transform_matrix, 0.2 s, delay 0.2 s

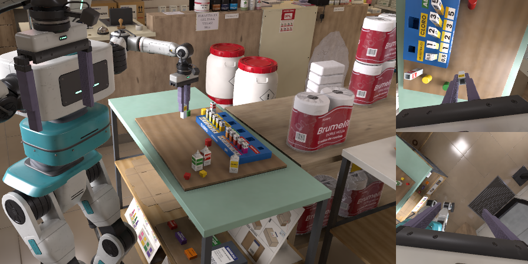R 410 -332 457, 0 0 -100, 0 -100 0, 128. L 169 550 84, 0 -1 -100, -29 -96 0, 19. Base. Camera 986 -836 788, -42 79 -45, 87 49 3
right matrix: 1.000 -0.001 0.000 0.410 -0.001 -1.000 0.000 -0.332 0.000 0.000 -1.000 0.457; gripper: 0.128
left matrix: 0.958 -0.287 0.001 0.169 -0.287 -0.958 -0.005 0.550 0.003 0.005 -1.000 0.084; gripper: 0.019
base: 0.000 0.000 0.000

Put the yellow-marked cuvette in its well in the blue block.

left matrix: 0.903 -0.430 -0.005 0.228 -0.430 -0.903 -0.002 0.596 -0.004 0.004 -1.000 0.142; gripper: 0.012
